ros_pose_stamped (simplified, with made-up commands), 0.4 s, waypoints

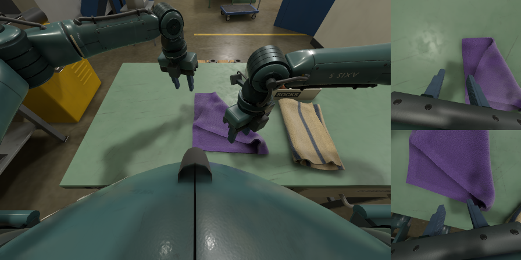R 342 -127 907, 1 0 -100, 50 -86 1, 44. L 542 39 924, 11 -13 -99, -34 -94 8, 44. Base. Head 0 54. Camera 102 0 1265, 58 0 -81, 0 -100 0
right_pose: {position: {x: 0.3417, y: -0.1270, z: 0.9069}, orientation: {x: 0.965, y: 0.262, z: 0.005, w: 0.004}}
right_gripper: {position: 0.0442}
left_pose: {position: {x: 0.5424, y: 0.0389, z: 0.9235}, orientation: {x: 0.982, y: -0.170, z: 0.066, w: 0.053}}
left_gripper: {position: 0.0444}
base: {forward: 0.0000, left: 0.0000, turn_left: 0.000}
head: {pan: -0.002, tilt: 0.949}

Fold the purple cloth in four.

right_pose: {position: {x: 0.3377, y: -0.0054, z: 0.8742}, orientation: {x: 0.929, y: 0.367, z: 0.016, w: 0.030}}
left_pose: {position: {x: 0.6106, y: -0.0048, z: 0.8732}, orientation: {x: 0.918, y: -0.371, z: 0.108, w: 0.084}}
base: {forward: 0.0001, left: -0.0001, turn_left: 0.000}
